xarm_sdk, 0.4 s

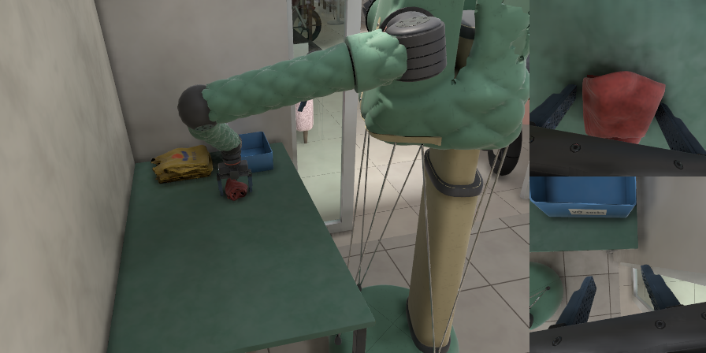R 398 -511 223, 38 -7 -92, 44 -87 24, 60. L 631 -133 16, -1 0 -100, -97 -24 1, 104. Base. Camera 303 1301 923, 12 -86 -50, -99 -10 -7
right.set_servo_cartesian([397.9, -511.4, 223.0, 165.3, -17.2, 31.2])
right.set_gripper_position(467)
left.set_servo_cartesian([630.7, -132.6, 15.8, 179.7, 0.3, -75.9])
left.set_gripper_position(803)
base.move(0.0, 0.0, 0.0)

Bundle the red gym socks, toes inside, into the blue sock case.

right.set_servo_cartesian([397.8, -511.4, 222.9, 165.3, -17.2, 31.2])
left.set_servo_cartesian([630.1, -133.1, 13.9, 179.7, 0.3, -75.9])
left.set_gripper_position(780)
base.move(0.2, -0.1, 0.0)
